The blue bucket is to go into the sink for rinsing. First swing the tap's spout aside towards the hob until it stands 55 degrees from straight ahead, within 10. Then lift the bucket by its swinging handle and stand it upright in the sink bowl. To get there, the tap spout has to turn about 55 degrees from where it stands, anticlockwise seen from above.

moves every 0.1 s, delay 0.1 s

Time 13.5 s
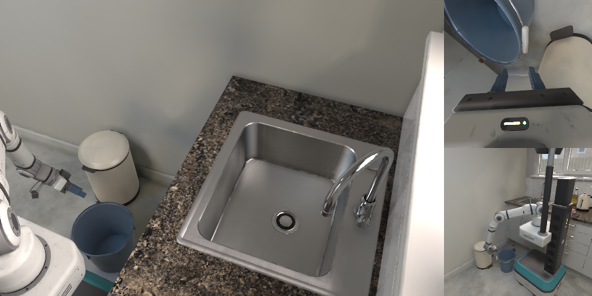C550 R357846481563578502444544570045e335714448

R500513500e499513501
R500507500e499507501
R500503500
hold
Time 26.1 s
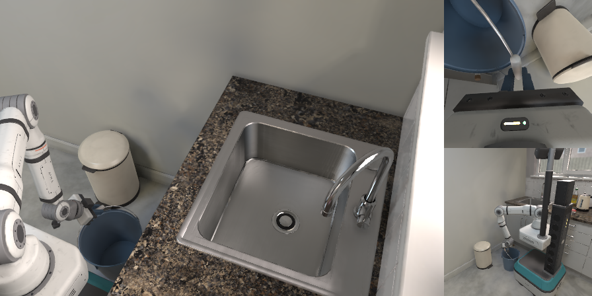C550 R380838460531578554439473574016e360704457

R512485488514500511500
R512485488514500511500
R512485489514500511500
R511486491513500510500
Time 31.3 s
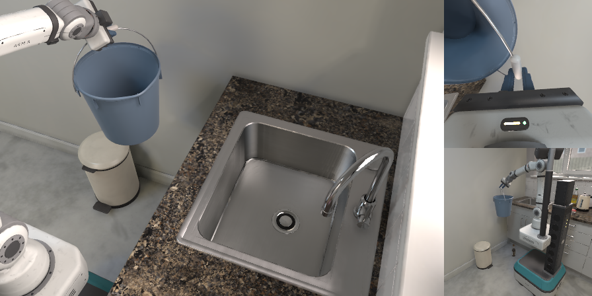C550 R425656487515563577455435562016e375600360

R529459471502504500500
R532462470502505500500
R535467469502506500500
R539471469502507500500
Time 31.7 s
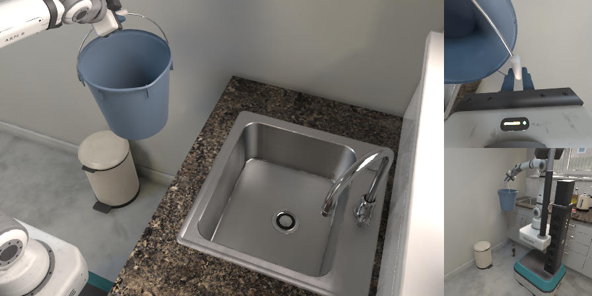C550 R439637473518562577459433563016e371600354

R543475468502508499500
R545478468502510500500
R546481468502510500500
R547485468501510500500
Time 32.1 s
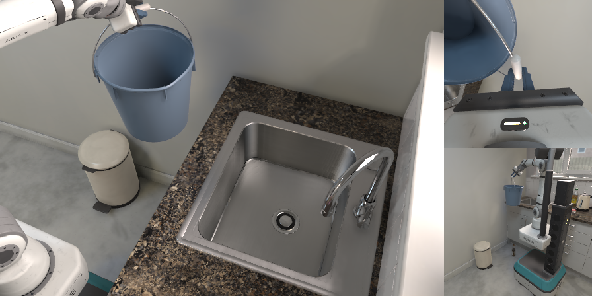C550 R454627461525560576466432565016e371600354

R549488469501509500500
R549490469502508500500
R550493469502508500500
R550494469501508500500
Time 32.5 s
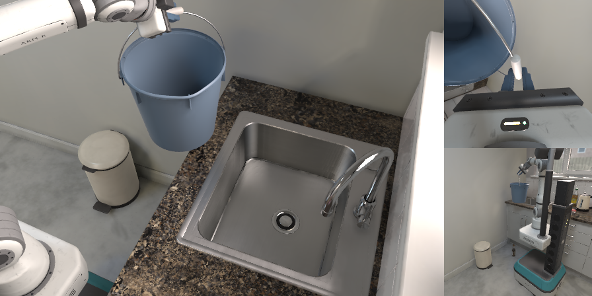C550 R475622448534559573475431568016e375600358

R550496470501507500500
R550498471502507500500
R550499471502508500500
R550500471501508500500
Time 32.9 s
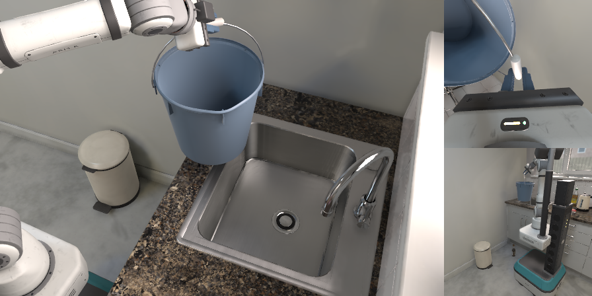C550 R499620433543557570483429568016e389601362

R550502471501507500500
R550504471502507500500
R549506472502506500500
R547510473501505500500
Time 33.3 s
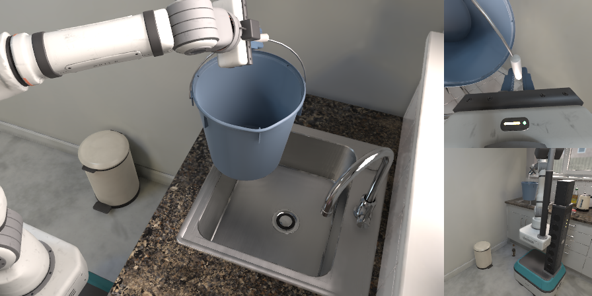C550 R519621423549556567490428568016e401604363

R541522477501504500500
R533534482501503500500
R520545489
R509552494500499501500
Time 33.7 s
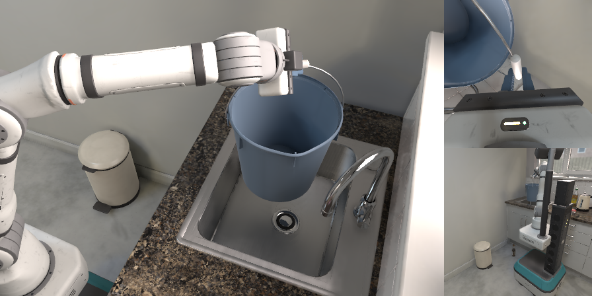C550 R537631413553555565493427568016e414609362

R501555498500497501500
R499554499
R498548500499499502500
R498539500
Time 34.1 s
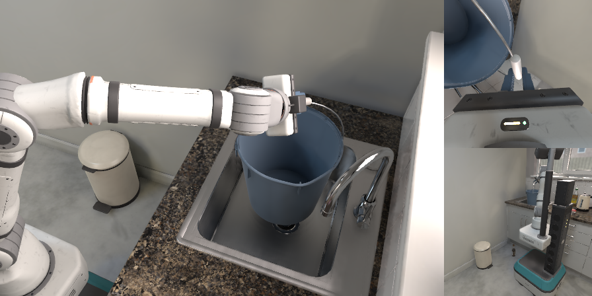C550 R540654411552554566491427567016e417610362

R499528500
R499518500
R499509500
R499502500
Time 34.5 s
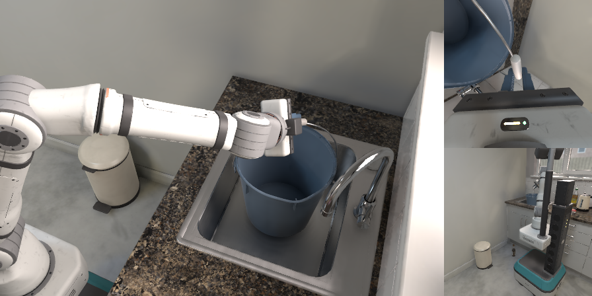C550 R539668411551556565492427568016e420611362

hold
hold
hold
hold
R500501499
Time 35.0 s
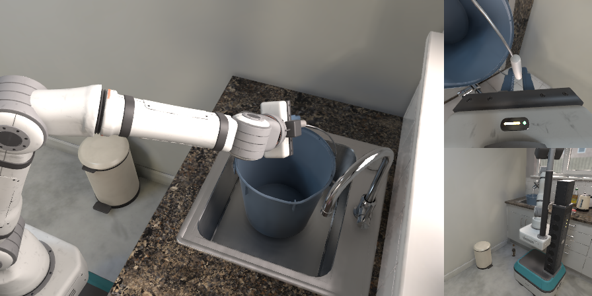C550 R539669411551556565493427568016e420612362

R500504499
R499505500
R499504500
R499504500
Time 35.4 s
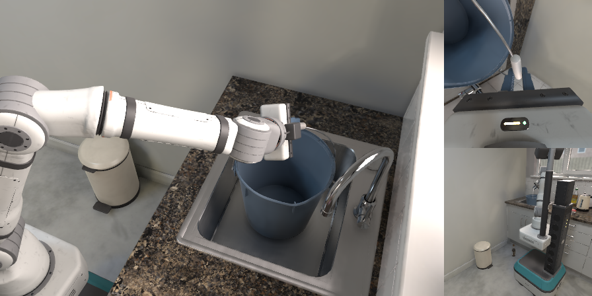C550 R539671411551556565492427568016e421612362

R500505499
R500504500
R499504500
R499504500
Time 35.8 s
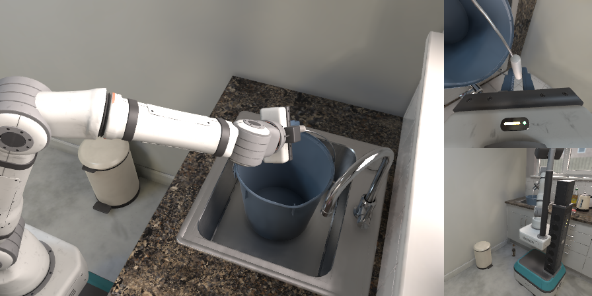C550 R539673411551556565493427568016e421612362

R500499500
hold
hold
R499498500
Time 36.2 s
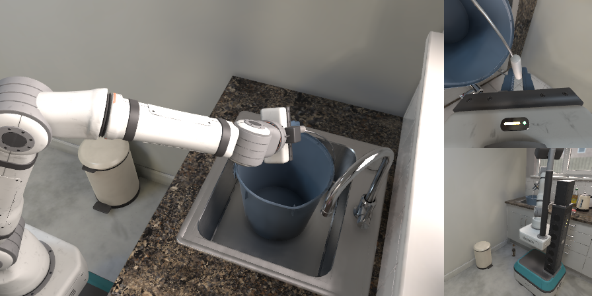C550 R540673411551556565493427568016e422612362

hold
hold
R499499499
R499501499500500500524
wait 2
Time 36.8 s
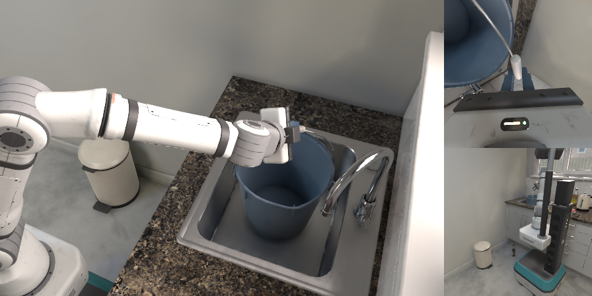C550 R539673411551556565492427568023e421612362

R500501500
hold
hold
R499499499500500500520
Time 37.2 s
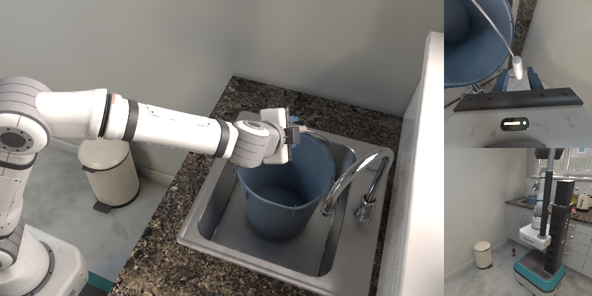C550 R539674411551556565493427568040e421612362

R495493494
R490486487
R484478479
R480472474
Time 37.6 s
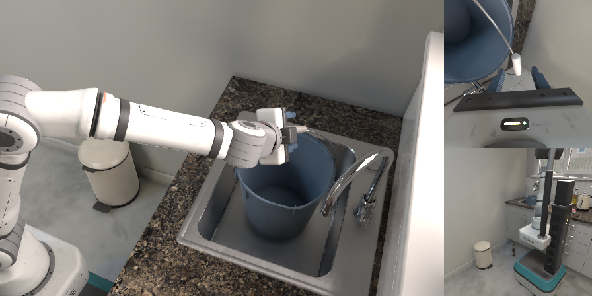C550 R535668406551556565493427568060e416609360

R478469473
R479471473
R484477479
R488484485
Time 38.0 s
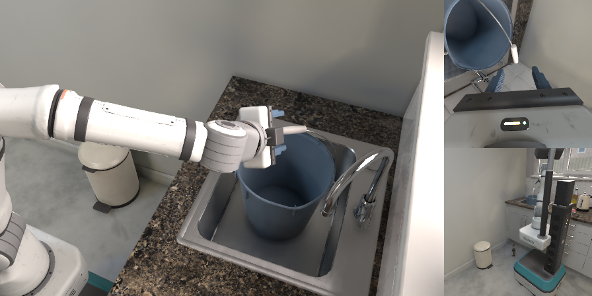C550 R527657396551556565492427568060e408606357

R494492493
hold
hold
R501501500
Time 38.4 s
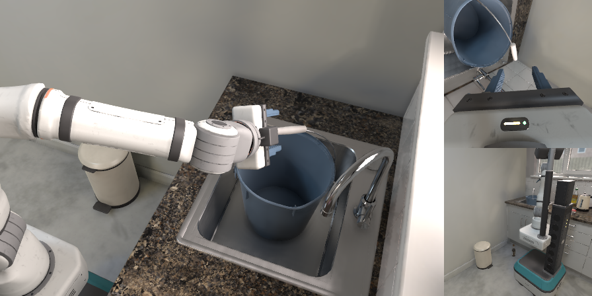C550 R525654393551556565493427568060e404605356

hold
hold
hold
hold
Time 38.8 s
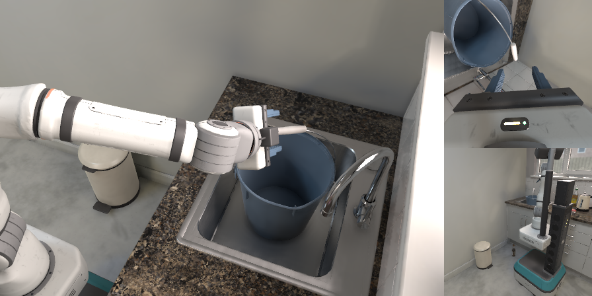C550 R525654393551556565492427568060e404605356

hold
hold
hold
hold
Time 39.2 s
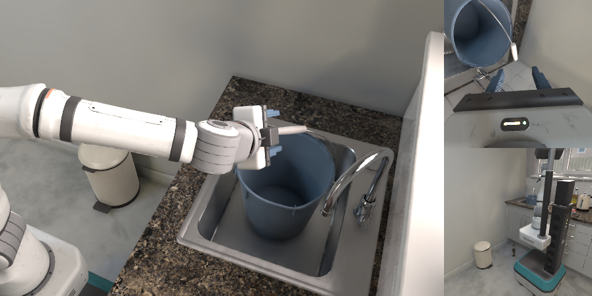C550 R525654393551556565492427568060e404605356

done
